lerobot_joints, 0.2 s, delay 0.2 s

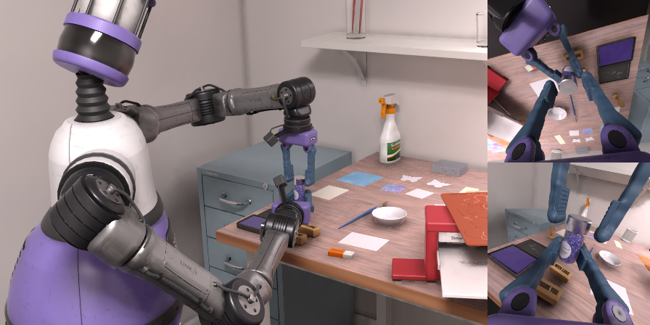R joints 42 -8 -69 74 -133 7 -10, 471 294 123, 34 94 0, 94 -34 0, 18. L joints 82 54 -71 106 -91 103 -83, 470 289 175, 0 0 -100, -72 69 0, 44. Torso joints 159. Camera 249 -1396 769, 5 95 -31, 100 -7 -6
{"right_j1.pos": 42.1, "right_j2.pos": -7.9, "right_j3.pos": -68.7, "right_j4.pos": 73.9, "right_j5.pos": -133.2, "right_j6.pos": 7.1, "right_j7.pos": -10.3, "right_grip.pos": 18, "left_j1.pos": 81.5, "left_j2.pos": 54.3, "left_j3.pos": -70.8, "left_j4.pos": 105.8, "left_j5.pos": -91.4, "left_j6.pos": 103.3, "left_j7.pos": -83.2, "left_grip.pos": 44, "t1.pos": 158.7}

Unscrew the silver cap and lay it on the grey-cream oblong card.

{"right_j1.pos": 42.1, "right_j2.pos": -7.9, "right_j3.pos": -68.7, "right_j4.pos": 74.0, "right_j5.pos": -133.2, "right_j6.pos": 7.2, "right_j7.pos": -10.3, "right_grip.pos": 0, "left_j1.pos": 81.2, "left_j2.pos": 54.3, "left_j3.pos": -70.4, "left_j4.pos": 105.9, "left_j5.pos": -91.6, "left_j6.pos": 103.5, "left_j7.pos": -122.5, "left_grip.pos": 44, "t1.pos": 158.4}
